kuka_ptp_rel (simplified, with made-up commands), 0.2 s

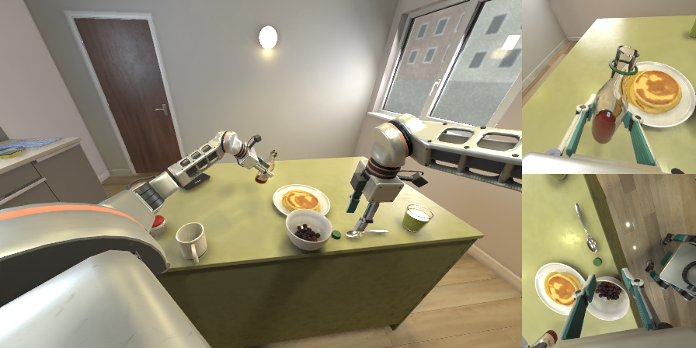R joints 107 0 -102 69 -103 92 -86, 599 64 171, 14 9 -99, -80 -58 -17, 56. L joints 46 56 -28 85 -129 74 -54, 726 476 144, 69 -27 -67, -58 -77 -29, 51. Torso joints 332. Camera 112 56 545, 69 52 -50, 60 -80 0

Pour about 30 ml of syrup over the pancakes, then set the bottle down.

R: PTP_REL {A1 0.04, A2 -0.05, A3 0.00, A4 0.01, A5 -0.01, A6 0.03, A7 0.02}
L: PTP_REL {A1 -0.43, A2 0.16, A3 0.43, A4 0.28, A5 0.04, A6 0.02, A7 0.00}
L: GRIP(41.6)
